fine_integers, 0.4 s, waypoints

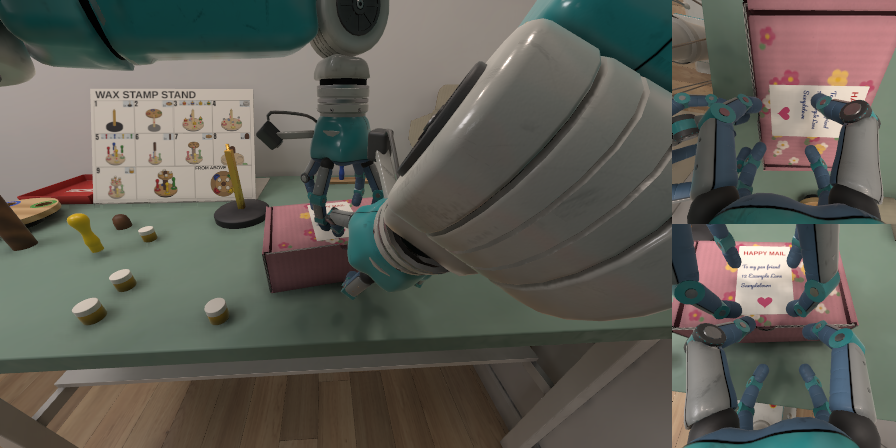R 391 -59 928, 72 6 -69, -39 -79 -48, 69, tips 0 -47 122, 35 0 123, 0 35 124, -35 0 124. L 459 -29 956, -1 0 -100, 57 82 -1, 72, tips 0 46 123, 40 0 123, 0 -40 123, -46 0 123. Base. Head -3 30. Camera 167 -5 1103, 86 -5 -50, -5 -100 0
39145,-5939,92844,-25055,8256,-10326,6911,0,-4736,12206,3535,0,12347,0,3515,12374,-3516,0,12355,45891,-2854,95587,-9322,-29912,75,7224,0,4580,12277,3952,0,12326,0,-3985,12324,-4594,0,12262,0,0,0,-534,5240

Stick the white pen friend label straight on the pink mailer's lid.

40624,-12984,97253,-26185,8541,-8931,6631,0,-4024,12348,3994,0,12322,0,3856,12351,-3987,0,12330,44799,2895,99588,-9253,-29917,141,6696,0,3998,12284,4059,0,12334,0,-4089,12331,-4035,0,12282,-1,-4,4,-531,5235
